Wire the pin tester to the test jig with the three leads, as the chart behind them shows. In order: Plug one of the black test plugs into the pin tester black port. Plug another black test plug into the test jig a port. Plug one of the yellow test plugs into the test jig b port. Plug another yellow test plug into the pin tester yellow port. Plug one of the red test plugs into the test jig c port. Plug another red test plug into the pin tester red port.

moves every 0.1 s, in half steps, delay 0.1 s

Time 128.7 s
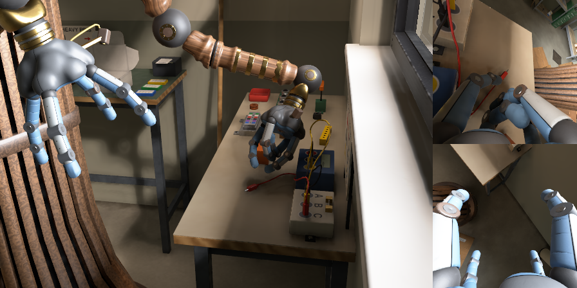C524 R442582448534594502492505400195t500390679i609500679m500609679r391500679e346570500 L528650550450570449451429450000t500474637i522500679m500524595r477500679e466563598

hold
L498498501
hold
L497502497
L482524483500502500500
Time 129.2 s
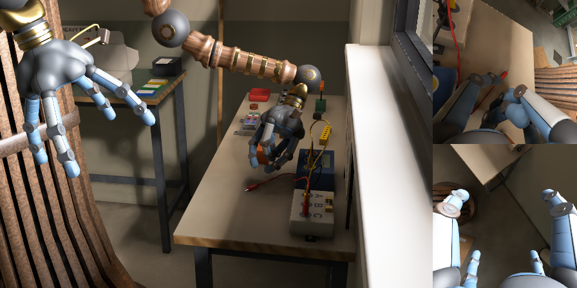C524 R442582448535594502492505400195t500390679i609500679m500609679r391500679e346570500 L528650550451571449451429450000t500473637i522500679m500524594r478500679e465563598

L467544471
L465544470502502499500
L473532475
L485518486499500498500
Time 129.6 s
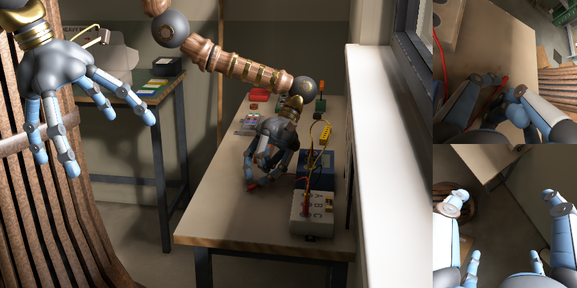C524 R442582448534594502492505400195t500390679i609500679m500609679r391500679e346570500 L523658545449571450450429450000t500474637i522500679m500524594r478500679e465563596

L492506496
hold
L498498501
hold
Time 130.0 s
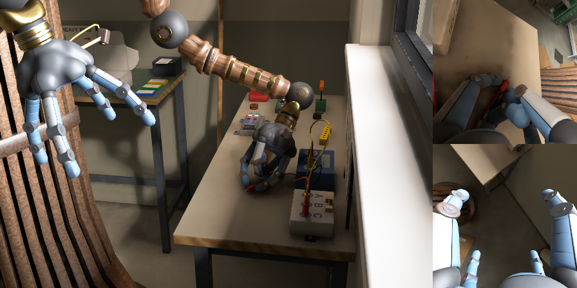C524 R442582448535594502492505400195t500390679i609500679m500609679r391500679e346570500 L521660543450571450450429450000t500473637i522500679m500524594r477500679e464563596

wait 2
Li492500500r508500500
hold
Li492500500r508500500
Li489500497r511500497
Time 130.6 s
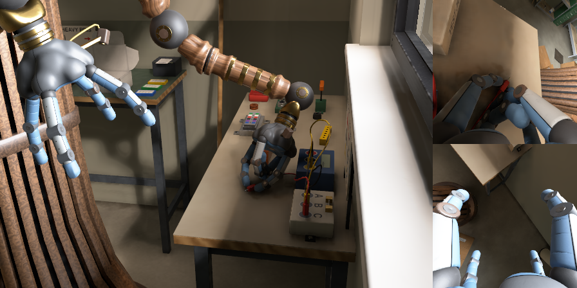C524 R442582448535594502492505400195t500390679i609500679m500609679r391500679e346570500 L521660543450571450450429450000t500474637i518500679m500524594r482500679e464563596

Li488500495r512500496
Li486500494r513500494
Li487500493r514499493
Lr513499493
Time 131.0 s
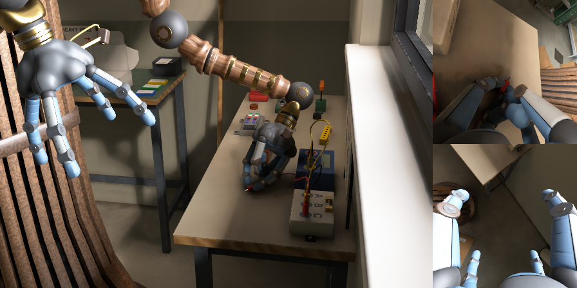C524 R442582448535594502492505400195t500390679i609500679m500609679r391500679e346570500 L521660543450571450450429450000t500473637i514500680m500524594r486500680e464563596

hold
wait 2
L498508501
L498516501
L496518499
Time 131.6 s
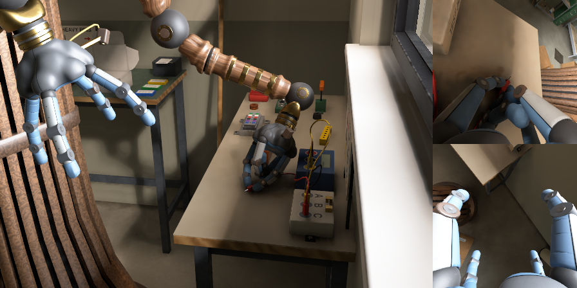C524 R442582448535594502492505400195t500390679i609500679m500609679r391500679e346570500 L521661543450571450450429450000t500473637i513502679m500524595r486503680e465563596

Li489495494r512494494
L492504496i488495493r513494493
L492490496
L498462501
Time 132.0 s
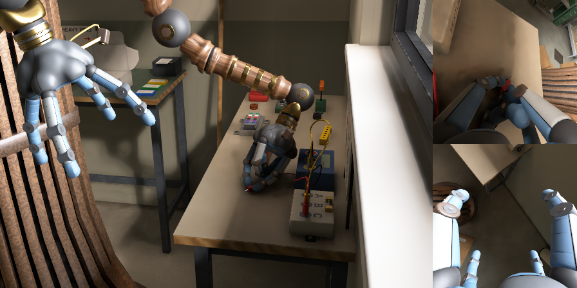C524 R442582448535594502492505400195t500390679i609500679m500609679r391500679e346570500 L521661544450571450450429450000t500473637i513503679m500524594r486503680e466562596

L504432505499502496500i487500493r513499493
L504418507494508481500
L503418508487514468500
L503420508485518461500
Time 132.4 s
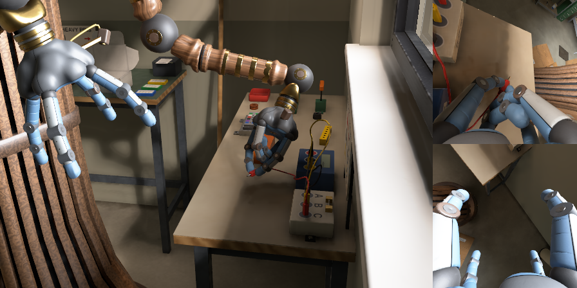C524 R442582448534594502492505400195t500390679i609500679m500609679r391500679e346570500 L523647544455574450441434454000t500473637i514501679m500524595r486501680e457566597

L504420507487520454500
L504422507490522451500
L506426506494522449500
L511430509498524450500
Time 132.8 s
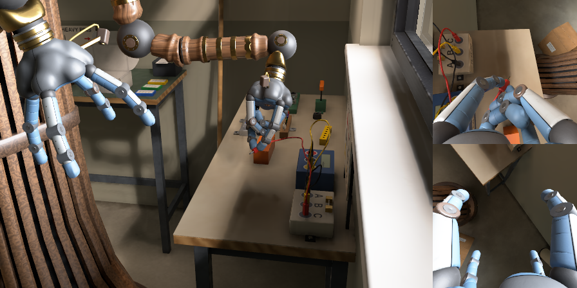C524 R442582448535594502492505400195t500390679i609500679m500609679r391500679e346570500 L525630546476583450415457470000t500473637i514501679m500524594r486501680e440569599

L517436513500524449500
L523444520504524450500
L532454525506524449500
L539464529509524451500
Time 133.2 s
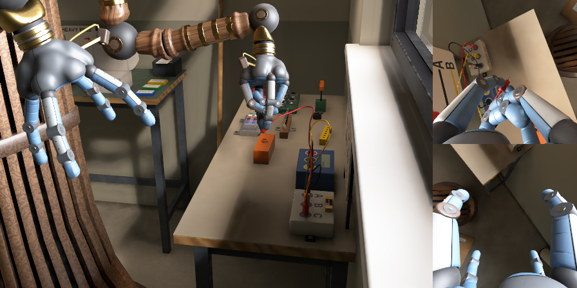C524 R442582448535594502492505400195t500390679i609500679m500609679r391500679e346570500 L530617550501589454401494486000t500473637i514501679m500524595r486501680e429571599

L543476534511524450500
L547484535511524450500
L548492537511524450500e470498497
L553498539513524449500
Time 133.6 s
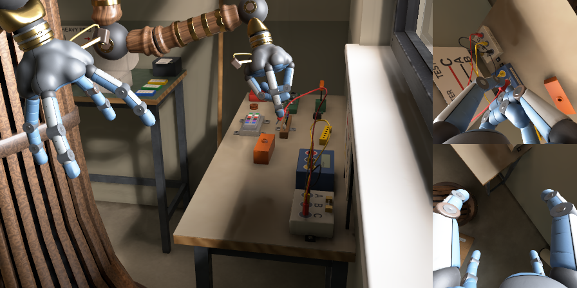C524 R442582448535594502492505400195t500390679i609500679m500609679r391500679e346570500 L541612557526588459405531506000t500474637i514501679m500524595r486501680e422571600

L556508541513526449500
L555526539513526449500
L551552534513524449500
L540574525509520457500
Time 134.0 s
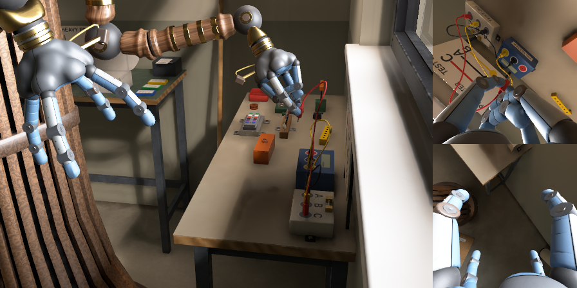C524 R442582448535594502492505400195t500390679i609500679m500609679r391500679e346570500 L554616566549578460426561529000t500473637i514501679m500524594r486501680e417570600

L525588511506510473500
L513586502503502489500
L506568498501500496500
L501546497
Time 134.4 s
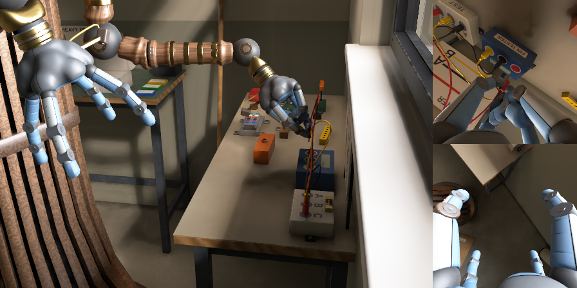C524 R442582448535594502492505400195t500390679i609500679m500609679r391500679e346570500 L560634568558571459440571537000t500474637i514501679m500524595r486501680e416570601

L497524499
hold
L496502501
hold
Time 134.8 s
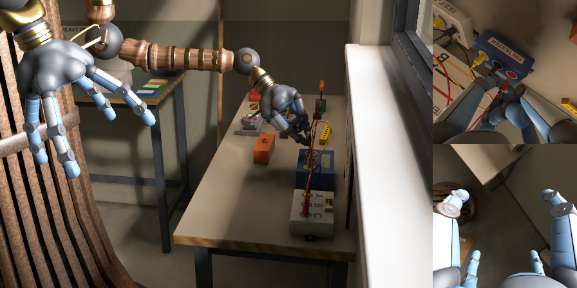C524 R442582448535594502492505400195t500390679i609500679m500609679r391500679e346570500 L561638568558570460440571537000t500473637i514501679m500524594r486501680e417570601

hold
hold
L502502499498500501500
L504506501496500501500
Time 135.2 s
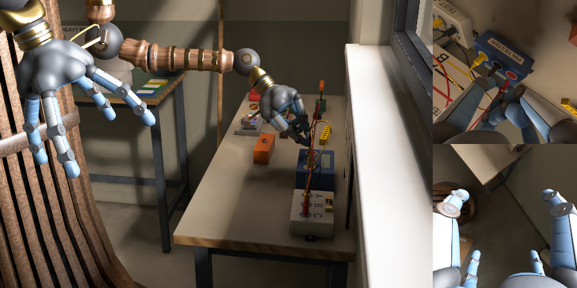C524 R442582448535594502492505400195t500390679i609500679m500609679r391500679e346570500 L561639568558570459440571537000t500473637i514501679m500524595r486501680e417570601

L505506503496500501500
L505506503
L504504501
L502502499
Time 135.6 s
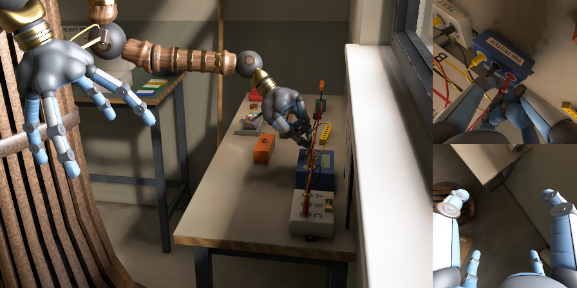C524 R442582448535594502492505400195t500390679i609500679m500609679r391500679e346570500 L562641568558570458439571535000t500473637i514501679m500524594r486501680e419570601

L498502501
L496502501
L496502501
hold
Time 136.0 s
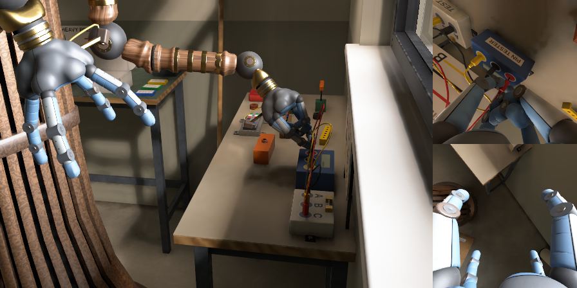C524 R442582448535594502492505400195t500390679i609500679m500609679r391500679e346570500 L562641568558570458439571535000t500473637i514500679m500524595r486501680e419570601

hold
hold
L498504501
L496506501
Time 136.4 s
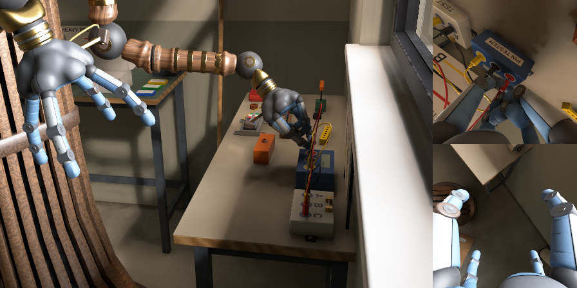C524 R442582448535594502492505400195t500390679i609500679m500609679r391500679e346570500 L562641568558570458439571535000t500474637i514500679m500524595r486501680e419570601

L496508501
L498510501
L500510500
hold
